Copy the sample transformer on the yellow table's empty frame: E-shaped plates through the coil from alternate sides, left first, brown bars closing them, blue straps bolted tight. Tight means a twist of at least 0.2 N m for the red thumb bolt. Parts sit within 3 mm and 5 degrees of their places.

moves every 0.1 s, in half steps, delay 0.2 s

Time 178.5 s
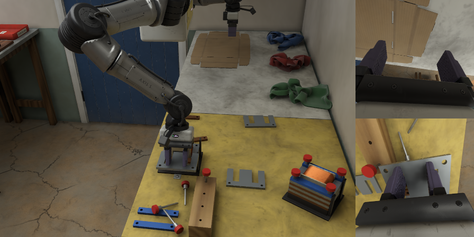C533 R491679459495596472401500517039e437576474 L563658693500600500487500401094e508627752

R494510507
hold
hold
hold
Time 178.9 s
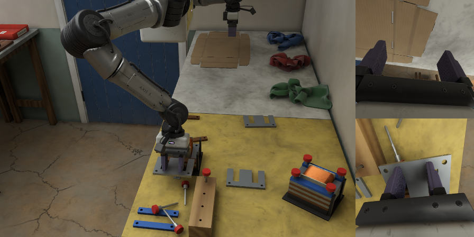C533 R489684461495596472401500517039e437578474 L563658693500600500487500401094e509627752

R501500502
R502500505
R506502513
R507502516
R508502518
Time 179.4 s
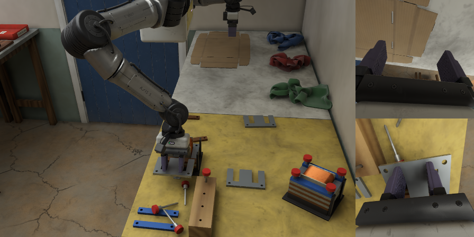C533 R489684462495596472401500517039e438578473 L563658693500600500487500401094e509628752

R508500518
R506498519
R504498518
R504498518
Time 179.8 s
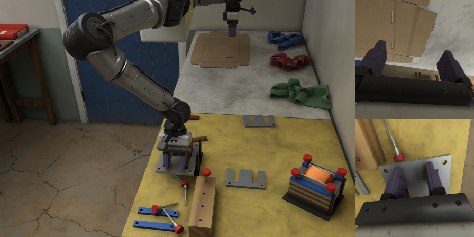C533 R491685466495596472401500517039e439579472 L563658693500600500487500401094e509628752

R504498518
R505498520e510496493
R503500521e517494490
R505502520e521494488
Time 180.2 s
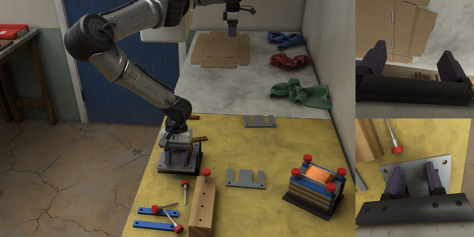C533 R491685469495596472401500517039e440580472 L563658693500600500487500401094e509627752

R503502516e518498492
R503500512e516496493
R501500506e515494493
hold
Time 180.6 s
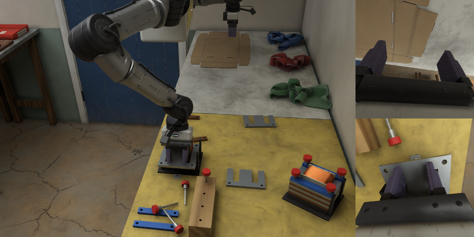C533 R492686473495596472401500517039e444579470 L563658693500600500487500401094e509628752

R500502500499500498511
hold
Re511494495
R501502502500500500500
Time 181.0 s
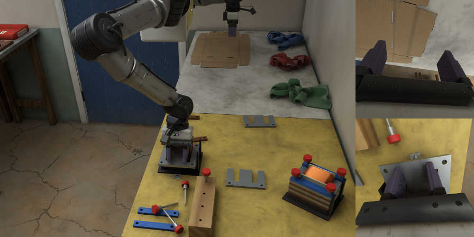C533 R492686473495596472401500517041e445578469 L563658693500600500487500401094e508627752

hold
hold
hold
R498494501
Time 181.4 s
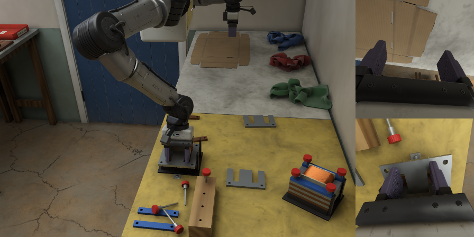C533 R492686473495596472401500517050e447578468 L563658693500600500487500401094e508627752

R497486499502500499500
R497484488508500499500
R496490477514500498500
R492498464525500497500
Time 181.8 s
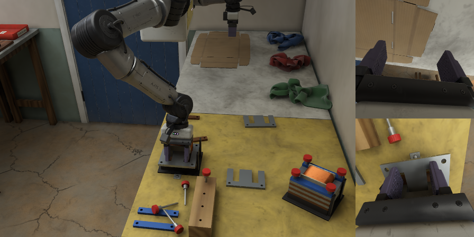C533 R492684473496596474401500517050e445575469 L563658693500600500487500401094e508627752

R492504458531500497500e509474500
R494510457529500496500
R497516464524500494500
R499518478515500495500
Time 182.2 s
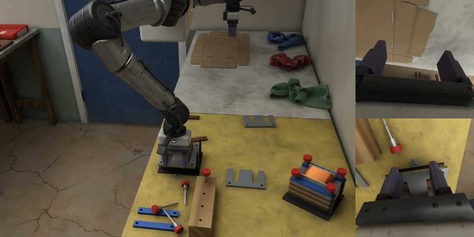C533 R490684465498600493401499517050e446570470 L563658693500600500487500401094e508627752

R499516494
R500510509
R501504517
R504500523
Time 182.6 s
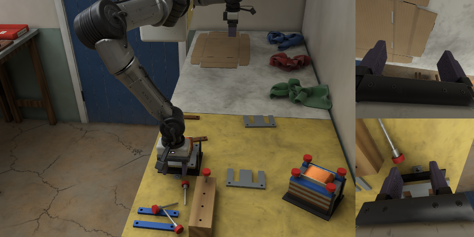C533 R490687463500600500401500517050e449570468 L563658693500600500487500401094e508627752

R505500526
R506500528
R506500528
R504500524
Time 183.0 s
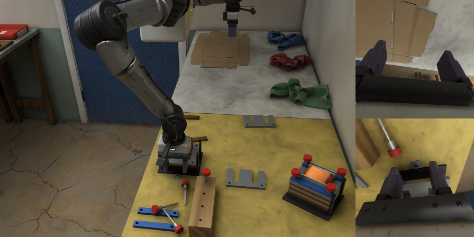C533 R491687468500600499401500517050e449571468 L563658693500600500487500401094e508627752

R502500519
R501500513
hold
hold
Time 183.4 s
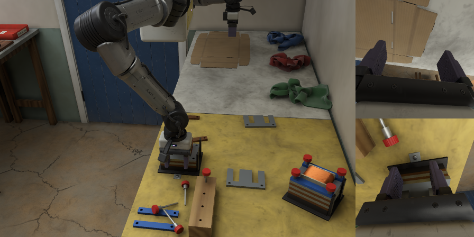C533 R492687472500600499401500517050e449572468 L563658693500600500487500401094e508627752

hold
R499498498
R499492494
R497480488e484486509
R497470484e482482513
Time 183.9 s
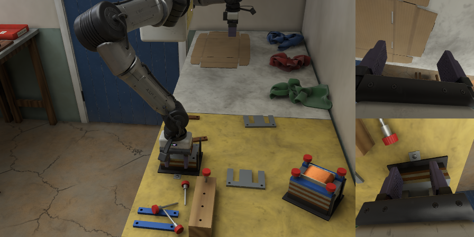C533 R492687471500600499401500517050e449571468 L563658693500600500487500401094e508627752

R497466488e478476514
R500468496e482478513
R500474500e485482511
R500484500e494490507
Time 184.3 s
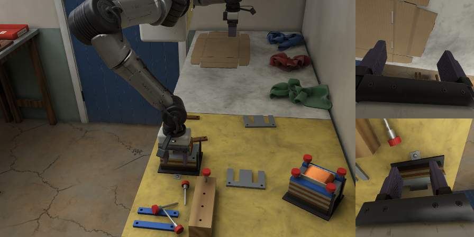C533 R491680469500600499401500517050e445567471 L563658693500600500487500401094e508627752

R500492500e497496503
Re498500501
hold
hold
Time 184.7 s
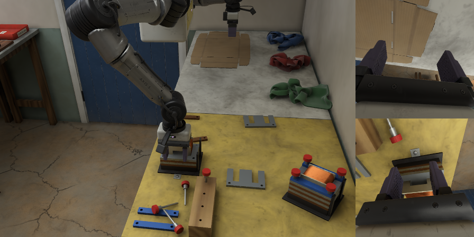C533 R491678469500600499401500517050e444565472 L563658693500600500487500401094e508627752

B499500500
B493500500
B481501500
B467501500
B454501500
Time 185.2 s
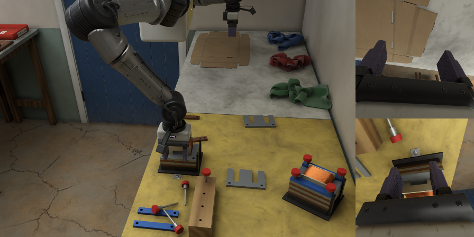C533 R490678469500600499401500517050e441565472 L562658693500600500487500401094e505627752

B444502500
B437502500
B434502500
B435502500
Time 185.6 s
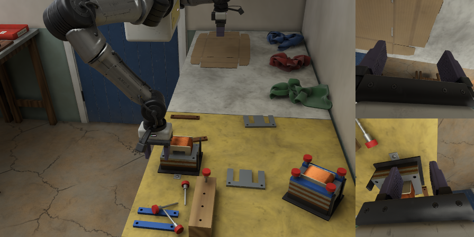C533 R470678472500600499401500517050e419565476 L542658697500600500487500401094e484627756

B439502500
B445502500
B454502500
B467501500
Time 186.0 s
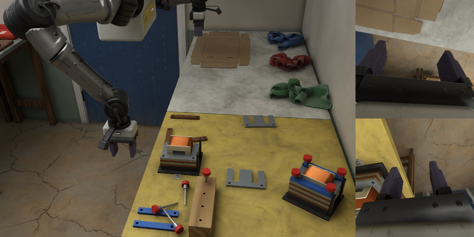C533 R444678477500600499401500517050e394565480 L516658701500600500487500401094e459627760

B481500500
hold
hold
R504500500
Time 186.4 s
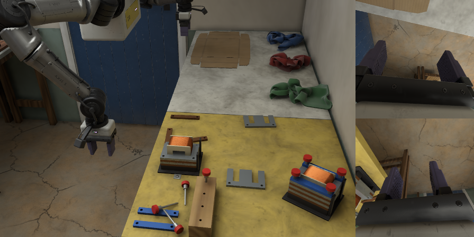C533 R431678479500600499401500517050e384565482 L503658703500600500487500401094e449627762

hold
hold
hold
hold
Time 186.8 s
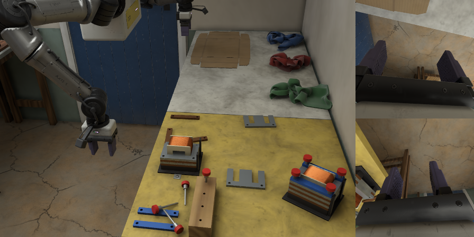C533 R432678479500600499401500517050e385565482 L504658703500600500487500401094e450627762

R506502508500504500500
R512502521500510500490
R524506539500520500500
R537508558502530499500
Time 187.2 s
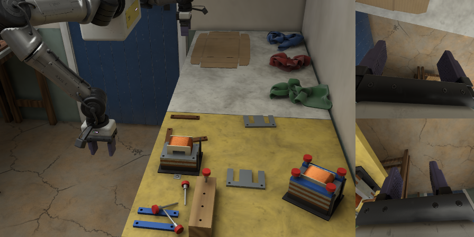C533 R433678480500600499402500518050e385566481 L504658703500600500487500401094e449627762

R547512575502540499500e517546484
R552514586502546499500e529554478
R556514591502548499500e545558473
R556512591502548499500e573550467
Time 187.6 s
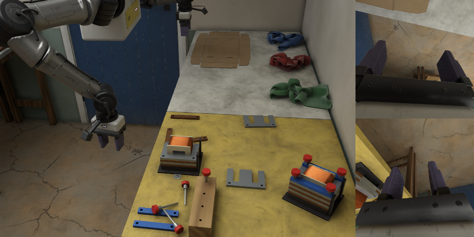C533 R441680493500600500409500541040e389575478 L504658703500600500487500401094e449627762

R556514591500550500500e595546462
R556514591500550500500e615544463
R555514593502550499500
R555512592502548499500
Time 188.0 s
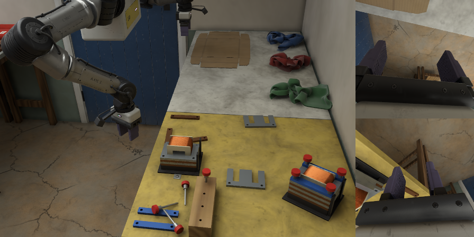C533 R452683511501600500428501570040e408585471 L504658703500600500487500401094e449627762

R555514592502548499500
R556514591502550499500
R556514591501550497500
R556514591501550497500
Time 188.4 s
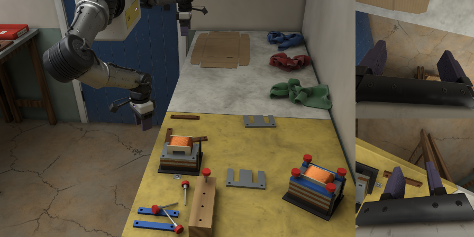C533 R464686530502600500456500590040e436597469 L504658703500600500487500401094e449627762

R555514592502550499500
R554514590500548500500
R550512581500542500500
R542510569502536499500
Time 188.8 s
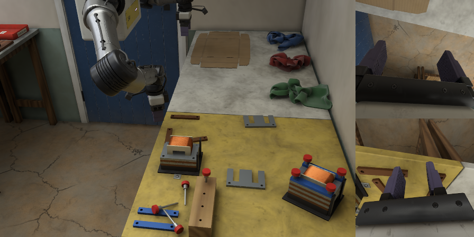C533 R476689549503600500490500599040e460611478 L504658703500600500487500401094e449627762

R530506546501526497500e549528535
R517504528499516498500
R508502512500508500500
hold
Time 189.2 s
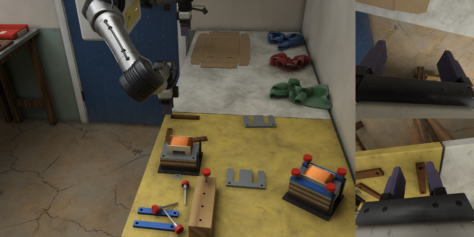C533 R483691562504600499513500599040e472618486 L504658703500600500487500401094e449627762

R500500500
hold
hold
hold
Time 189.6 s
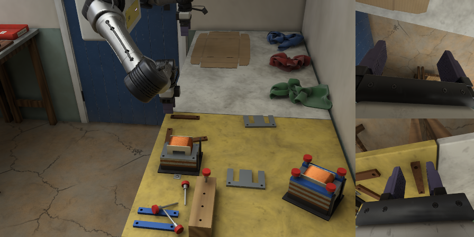C533 R484691563503600499515500599040e472619486 L504658703500600500487500401094e449627762

R502500499
hold
hold
hold
R500506500
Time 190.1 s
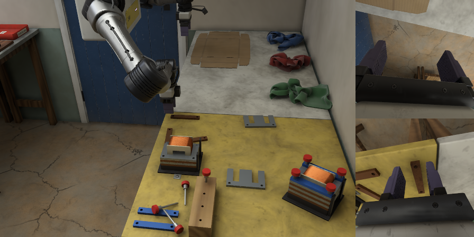C533 R484691563503600499515500599040e472619486 L504658703500600500487500401094e449627762

R500512500
R500520500
R500526500
R500528500
R498524501
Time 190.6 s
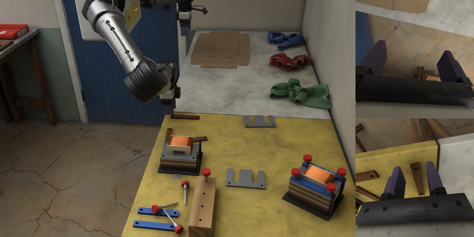C533 R484694563503600499515500599040e472621487 L504658703500600500487500401094e449627762

R500518500
R500512500
R500506500
hold
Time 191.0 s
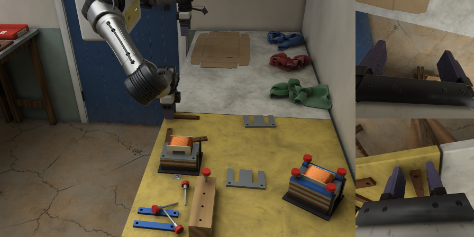C533 R484698563503600499515500599040e471623488 L504658703500600500487500401094e449627762

hold
R500500500500500500460
hold
hold
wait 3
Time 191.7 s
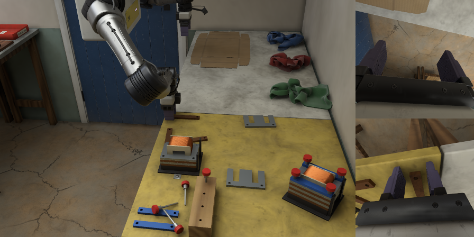C533 R484699563503600499515500599039e471623488 L504658703500600500487500401094e449627762

hold
hold
hold
hold
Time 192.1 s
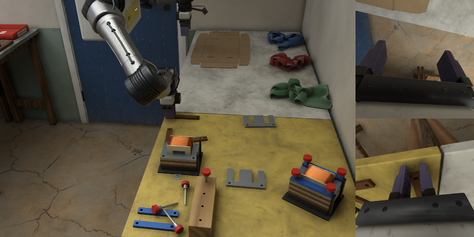C533 R484699563503600499515500599020e471623488 L504658703500600500487500401094e449627762

R499494498
R499486494
R500474480
R499464463
R497454440
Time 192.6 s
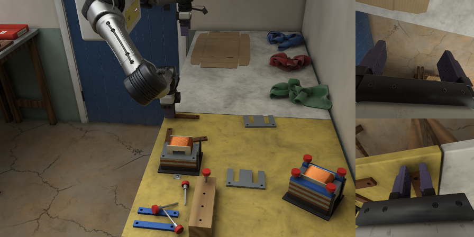C533 R484696561503600500515500599019e470621486 L504658703500600500487500401094e449627762

R495450421e436428446
R495448406501502502500
R495450401
R493460398
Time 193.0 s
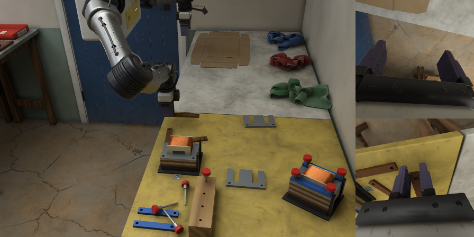C533 R483686546503600500515500599019e457607476 L504658703500600500487500401094e449627762

R492474396498500501500
R493490391499502503500
R495502392
R496510399
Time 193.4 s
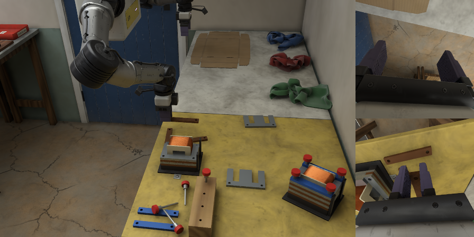C533 R482681525501600500516500599019e436595469 L504658703500600500487500401094e449627762

R494510415
R494506439
R498504461498502501500
R501502482
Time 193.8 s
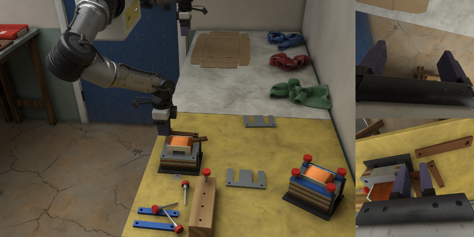C533 R480682507500600500516500599019e424590469 L504658703500600500487500401094e449627762

R502500495500500500500
hold
hold
R499502498
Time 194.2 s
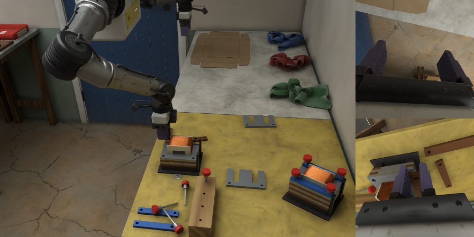C533 R480683505500600500517500599019e424590469 L504658703500600500487500401094e449627762

R500504496
R502510490
R503512488
R503510488
R504506489
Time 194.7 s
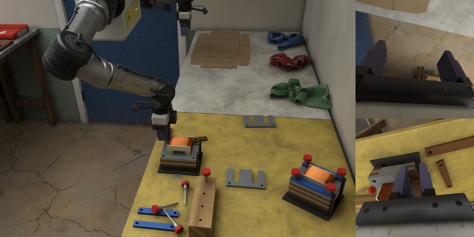C533 R481684503500600500517500599019e424590469 L504658703500600500487500401094e449627762

R503502492
R504500494
hold
R502500499500500500510
